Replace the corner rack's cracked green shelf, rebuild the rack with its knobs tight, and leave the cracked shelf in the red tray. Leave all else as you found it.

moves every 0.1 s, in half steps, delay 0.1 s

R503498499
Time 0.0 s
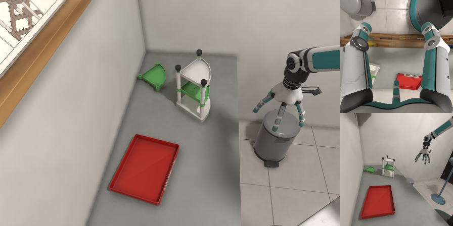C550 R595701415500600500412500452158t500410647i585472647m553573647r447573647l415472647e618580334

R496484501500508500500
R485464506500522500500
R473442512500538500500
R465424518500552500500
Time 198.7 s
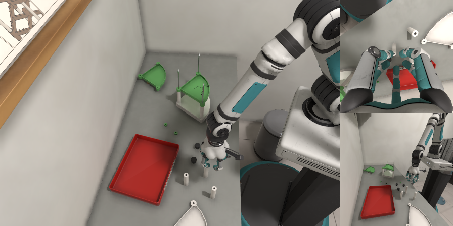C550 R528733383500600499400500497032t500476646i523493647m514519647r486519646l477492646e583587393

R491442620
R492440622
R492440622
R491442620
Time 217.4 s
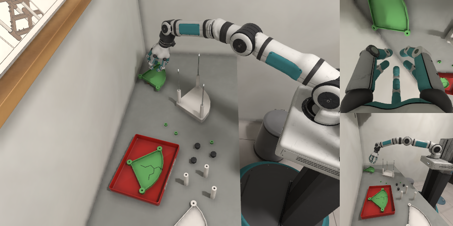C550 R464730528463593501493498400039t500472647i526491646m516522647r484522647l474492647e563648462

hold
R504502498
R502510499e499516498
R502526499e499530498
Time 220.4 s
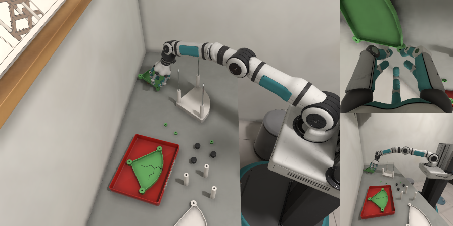C550 R464760528463593501493498400040t500472647i527491647m517522647r483523647l473491647e562676462

R503536501
R502534499
R502528499
R504522498
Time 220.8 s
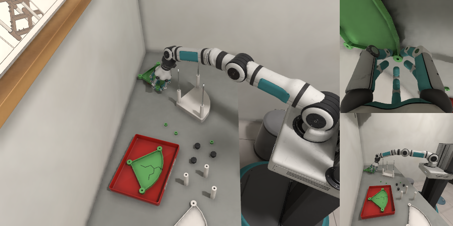C550 R464768528463593501493498400040t500472647i527491647m517522647r483523647l473491647e562683462

R504514498
R502506499
hold
hold
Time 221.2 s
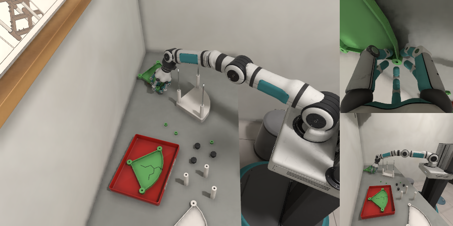C550 R464771528463593501493499400040t500472647i527491647m517522647r483523647l473491647e562686462

hold
Rt500499500
hold
R503500496
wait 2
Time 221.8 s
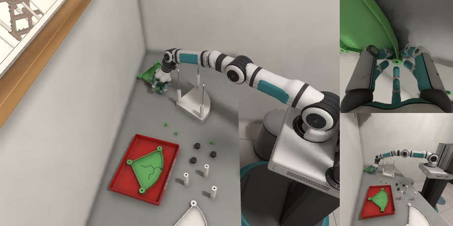C550 R464771528463593501493499400040t500472646i527491647m517522647r483523647l473491647e562686462

hold
Rt500503500i497501500m497497500r502497500l504501500
R504498498t500507500i494502500m495494500r504494500l507502500
Rt500510500i491503500m494492500r506492500l510503500
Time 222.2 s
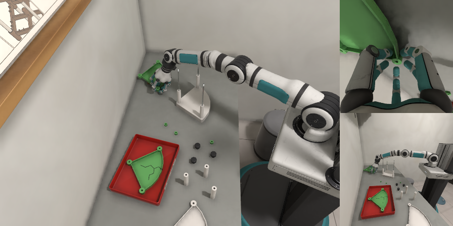C550 R464771528463593501493499400039t500472646i526491647m516522647r484522647l474491647e562686462

Rt500510500i490503500m496495500r506491500l505502500
Rt500505500i495502499m496495499r504495499l506502499
Rt500501500i497501500m498498499r502498499l503501500
Rt500511494i485505491m489485490r511486490l516505491
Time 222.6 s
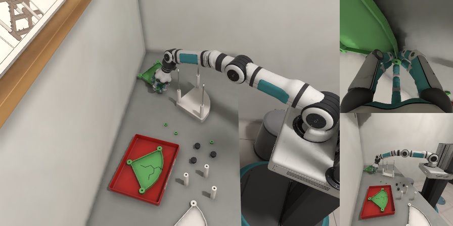C550 R464772528463593501493498400023t500482647i518494647m511516648r488516648l481494647e562685462

Rt500520487i473509481m482475480r518475480l527509481
Rt500523484i470510476m480473475r520472475l531510476
Rt500521486i475509481m482475478r515479482l524507483
Ri474509480m482475478r517477480l526508480
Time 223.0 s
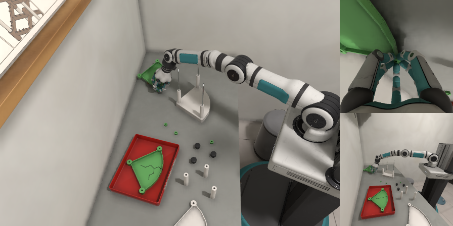C550 R464771528462593501493498400015t500484645i514495645m509514646r491512645l486496645e562685462

Ri473510479m482474476r517476478l527508479
Rt500518488i475509482m484476480r515479481l525507482
R504492498t500514491i481507487m487481485r512483486l519505487
R504484498
R504476498l519506487
R505474497t500517490i479508485m486479483r514482485l521507485
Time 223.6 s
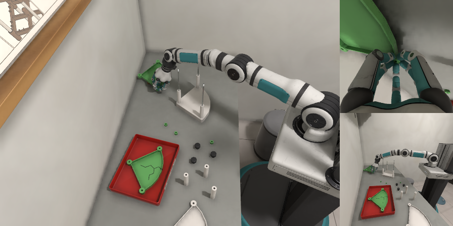C550 R464770528462593501493498400016t500483646i514495645m509513646r491511645l486495645e562684462

R506472499503500501500t500519488i476509482m484477480r516479482l525508482
R504472500t500522486i473510479m482474477r518477478l528509478
R504478498t500522485i472510478m482474476r519476477l529509477
hold
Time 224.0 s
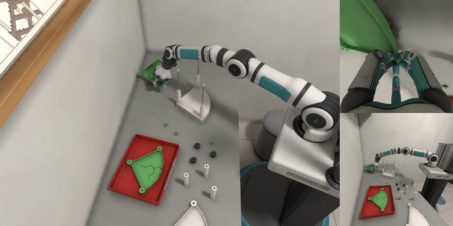C550 R465765528462593502493499400015t500483646i514495645m508513646r490511645l486495645e562678462

Rr518476477l528509477
hold
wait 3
R503496501
hold
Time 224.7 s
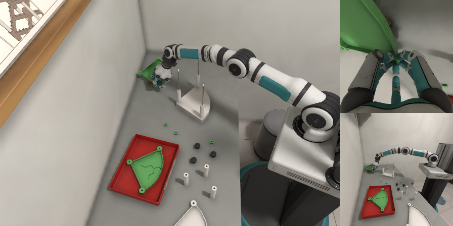C550 R465764527462593502493499400015t500484646i514495645m508513646r490511645l486495645e562677462

hold
hold
R515476503498504501500
R529456507494508501500
R537446514491512500500
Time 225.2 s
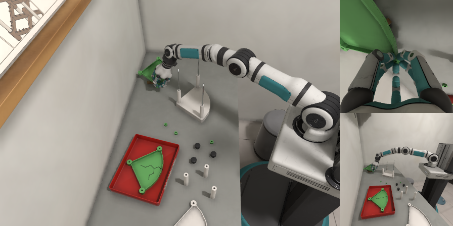C550 R465764527462593501493499400015t500484646i514494645m508513646r490512645l486495646e563675462

R543454518491518496500
R548460527493524495500
R552468534495530494500
R555480539496534493500
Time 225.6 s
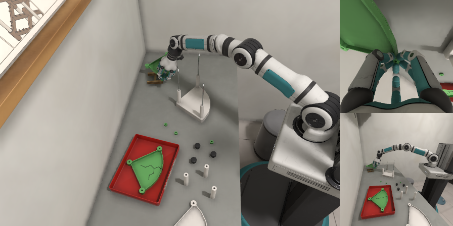C550 R475753532464593500479492403015t500484646i514494645m508513646r490512645l486495646e567665463

R555488541498538492500
R556494543498538492500
R556494543500536491500
R559496539501532493500
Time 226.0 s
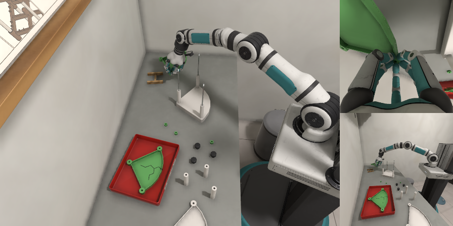C550 R487750541470595506453491412015t500484646i514494645m508513646r490512645l486495646e572660465

R562498535502528495500
R564498532500526496500
R565498529500522496500
R566498526501520497500
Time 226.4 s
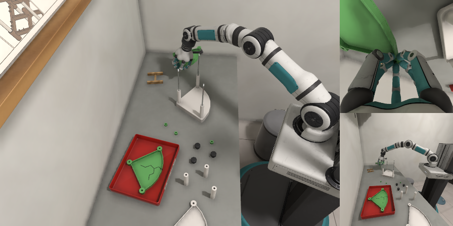C550 R498750548475596512436493423016t500484646i514494645m508513646r490512645l486495646e576655467

R568498523499518498500
R571502515500514500500
R571506510503510501500
R571508501504506503500
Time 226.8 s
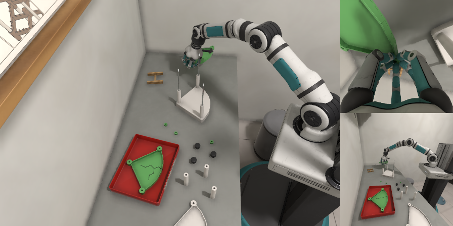C550 R513751554478597514426493434016t500484646i514494645m508513646r490512645l486495646e583649469

R571508494505504504500
R572510487507500505500
R569514482507498505500
R563522483505498506500
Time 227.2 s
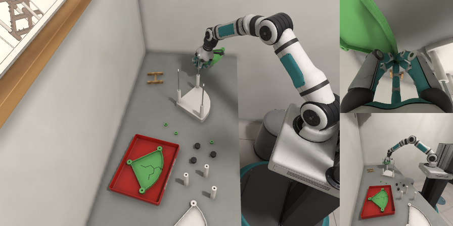C550 R530753553475595518423492436016t500484646i514494645m508513646r490512645l486495646e590640467

R555532485505498506500
R543542487505498506500
R530546489506498508500
R519550492505500506500
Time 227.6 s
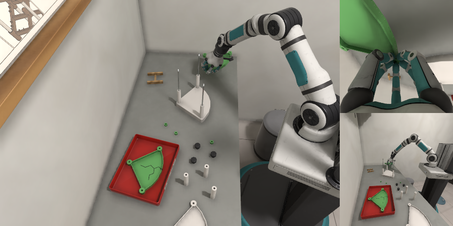C550 R541760550470593522425491435016t500484646i514494645m508513646r490512645l486495646e596636467

R511548494505500504500
R506538495504500503500
R505526497
R504518498501500502500
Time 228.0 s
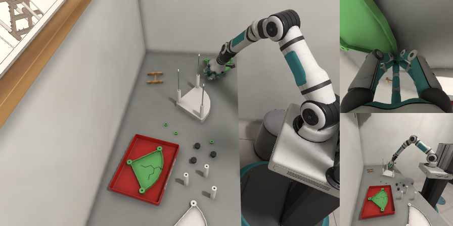C550 R544770549467591524425490434016t500484646i514494645m508513646r490512645l486495646e596640470

R502514499
R501508497
hold
hold
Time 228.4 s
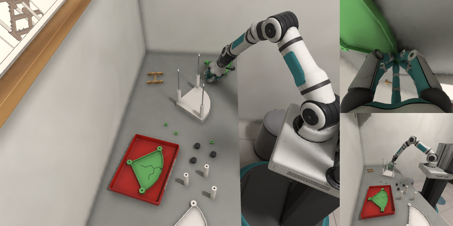C550 R544775549466591524425490434016t500484646i514494645m508513646r490512645l485495646e596642472

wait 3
R500498500t500519487i475509481m484477479r517478480l526509480
Rt500506495i490504492m494490491r508491491l511504491
Rt500491500i508498500m506506499r496507499l492498499
Rt500486501i515496502m510512501r492513501l485495501
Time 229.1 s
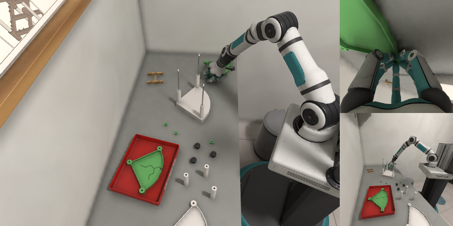C550 R544775549466591524425490434016t500483645i514494645m508513646r490512645l485495645e596642472

Rt500485502i517496503m511513502r490515503l483495503
R502494499t500492501i511497502m507509502r493510502l489496502
R502476499i505499501m502503501r498503501l496499501
R502458499500502500500t500501500
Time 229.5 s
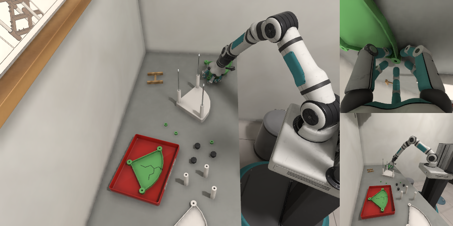C550 R544774549466591525425490434047t500468647i528491646m519525647r482525646l471490646e596642472

R504446503496508500500l501500500
R506446508491516500500i499500500
R515456519484532499500
R519468528477546499500
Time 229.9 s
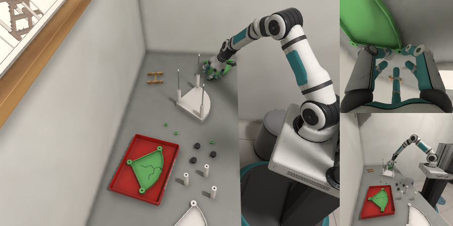C550 R545764550467592524421488439046t500469647i530490647m518525647r482525647l470490647e597637468

R519476533474552498500
R521480536473560496500
R526480541472568494500
R528480544473574492500
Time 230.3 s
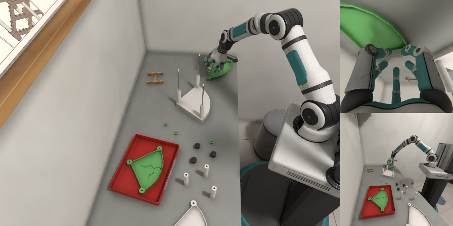C550 R549759557477596517405481476046t500469647i529490647m518525647r482525647l471490647e598639471

R529480546475578491500
R527480547477580490500
R527480547479580486500
R525482539484570486500
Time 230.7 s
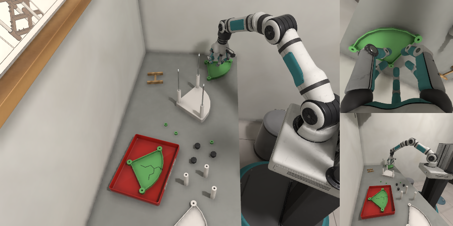C550 R556755567490599507407488535046t500469647i529490647m518525647r482525647l471490647e598650477

R519486528490554489500
R511490517496532493500
hold
R501498497500502500500
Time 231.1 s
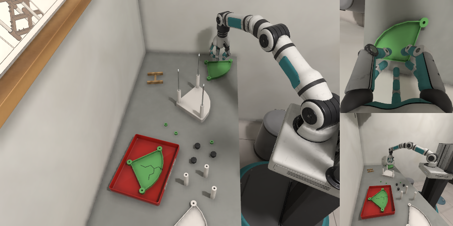C550 R560752574500600500428500570046t500469647i529490647m518525647r482525647l471490647e597662482

R501498497500500500500
hold
hold
hold
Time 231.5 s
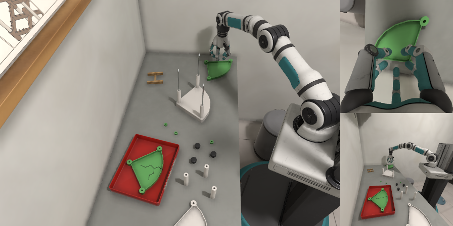C550 R560753574500600500429500570046t500469647i529490647m518525647r482525647l471490647e597663483

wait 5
R498496496
hold
hold
hold
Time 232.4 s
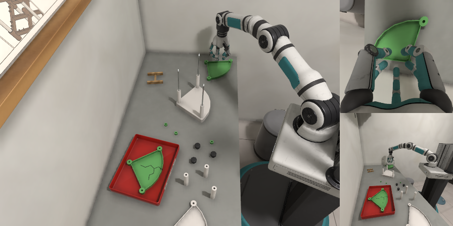C550 R560752574500600500429500570046t500469647i529490647m518525647r482525647l471490647e597663482

Rt500499500i501500500r500501500l499500500
Rt500490503i515495504m506508503r494508503l485496504
Rt500470506i544486504m517524505r483524505l456486503
Rt500457503i567478492m526535502r473537502l433478492
Rt500453496i561480483m528538496r474536497l439480484
Rt500470495i536488484m519527495r481527495l464488484
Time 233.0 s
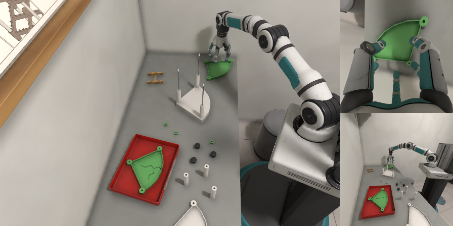C550 R560752574500600500429500570100t500441652i569478652m533546652r467546652l431478651e597663482

Rt500485496l484495489
Ri511496491m504505498r495506498l494498495
Ri509497493l494498495
Ri507498494
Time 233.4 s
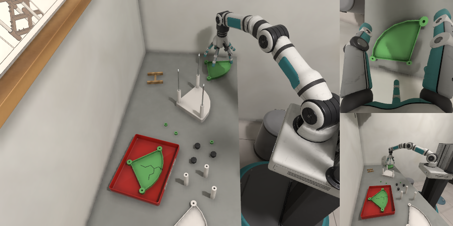C550 R560752574500600500429500570158t500411647i606465635m552572647r448572647l396466637e597663482

R501506497
R501528497l496499497
R499550498i503499497
R499560498i504499496l496499497
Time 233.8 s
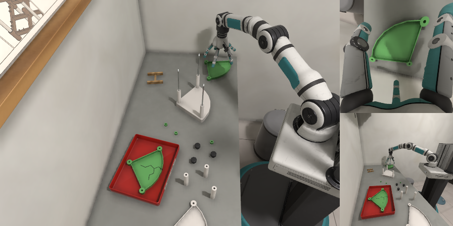C550 R560755574500600500429500570158t500410647i610464632m553572647r447573647l393465634e597664483

R499562498500498500500l496499496
R501560497l497499497
R501556497l497499497
R501546497
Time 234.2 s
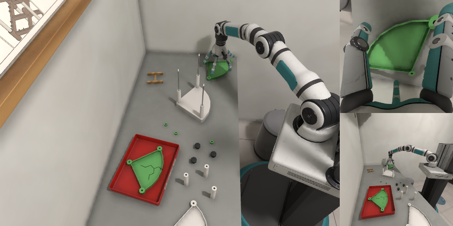C550 R560769574500600499428501570158t500410647i611464631m553572647r447573647l390465632e596672485

R501532497
R499512498l497499497
hold
hold
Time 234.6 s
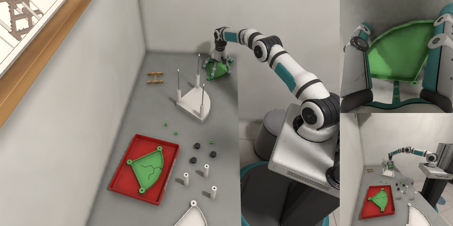C550 R560776574500600500428501570158t500410647i610464631m553572647r447573647l389464631e595678485

hold
Rt500503500i502499498m498498500r502498500l498499498
Rt500506500m496495500r504495500
Rt500509500m495493500r505493500
Rt500510500m494492500r506492500
Rt500509500m494492500r506492500
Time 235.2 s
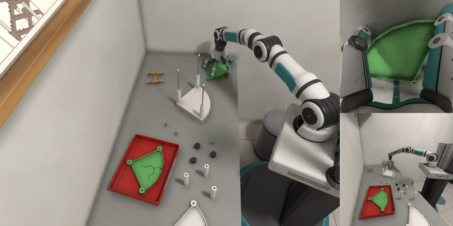C550 R560776574500600500428500570154t500415647i611464631m550569647r450569647l388464630e595677485

Rt500507500m494492500r506492500
Rt500505500m494492500r506492500
Rt500498500m499499500r501499500
Rt500511502i499500500m494492501r507491501l502501502
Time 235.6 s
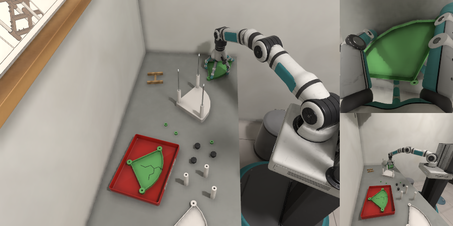C550 R560776574500600500428501570132t500424647i611464631m543559647r457560647l387463629e595678485

Rt500525502i497501503m487484501r513482501l505502505
Rt500530500i494502505m484479500r516478500l508503507
Rt500530500i494502504m482476499r518475499l508502506
Rt500533497i494502505m482476498r519474498l507502505
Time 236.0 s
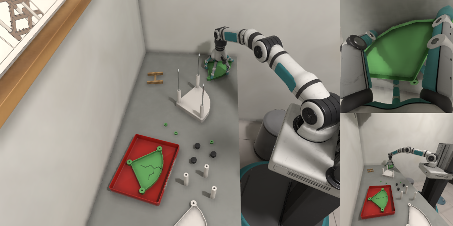C550 R560776574500600499428501570130t500426648i607465634m542557647r457559647l392465634e595678485

Ri494502505l506502505
hold
R501496497
R501486497e501486497
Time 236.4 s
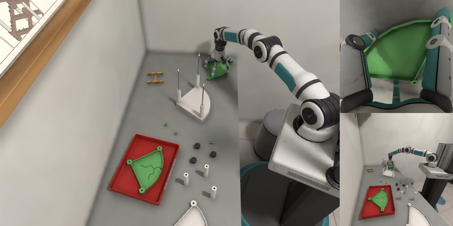C550 R560776574500600499428501570129t500426647i606465636m542557647r457559647l394465635e595678485

R502472499e500472500
R500454500e500458500
R502444499e500450500
R501438497e499446498
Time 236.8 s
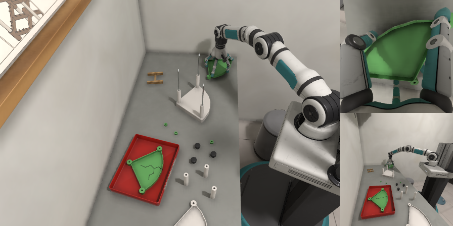C550 R560771574500600500428500570129t500426647i605465636m542557647r457559647l394466635e595672485

R501442497e499450498
R499450498e500456500
R501454497e500458500
R501452497e500456500
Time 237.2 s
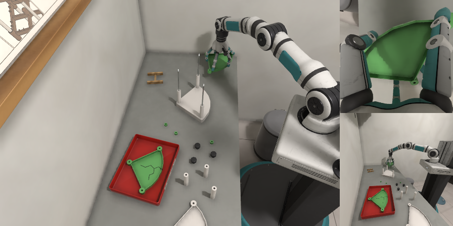C550 R560759574500600500428500570129t500426647i605465636m542557647r457559647l394466635e595661485

R501452497e500456500
R501460497e498462501
R501472497t500532498r518473498l506502505e501476502
hold
